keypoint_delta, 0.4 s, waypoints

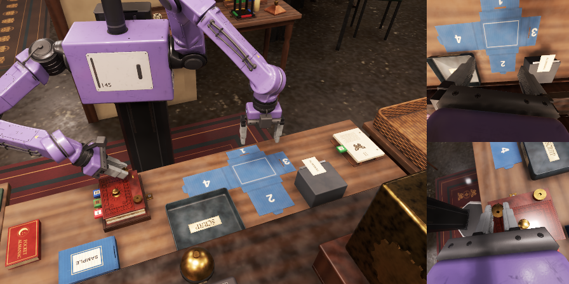R -292 766 667, 65 73 21, 28 3 -96, 24. L 142 667 713, 0 100 0, 100 0 7, 94. Base. Camera 869, 0 69 72, 100 0 0

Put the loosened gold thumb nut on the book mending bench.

R460487505494519447463525493 L500500500 B500500500
